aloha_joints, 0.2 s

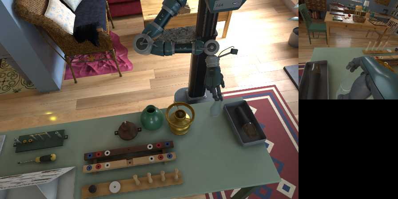R joints 35 48 -71 132 5 -82 114, 436 -72 206, 20 39 -90, 88 -47 0, 70, tips 15 4 125, 24 89 126, 6 89 125, -10 40 66, -21 39 60. Torso joints 821. Base. Camera 1057 -425 1067, -59 0 -81, 10 99 -8
[0.608, 0.842, -1.247, 2.300, 0.089, -1.434, 1.993, 0.73, 0.015, 0.004, 0.125, 0.024, 0.089, 0.126, 0.006, 0.089, 0.125, -0.010, 0.040, 0.066, -0.021, 0.039, 0.060, 0.821, 0.000, 0.000, 0.000]

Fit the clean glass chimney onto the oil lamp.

[0.594, 0.870, -1.257, 2.287, 0.076, -1.363, 1.969, 0.73, 0.015, 0.005, 0.125, 0.024, 0.089, 0.125, 0.006, 0.089, 0.125, -0.010, 0.040, 0.066, -0.021, 0.039, 0.060, 0.821, 0.000, 0.000, 0.000]
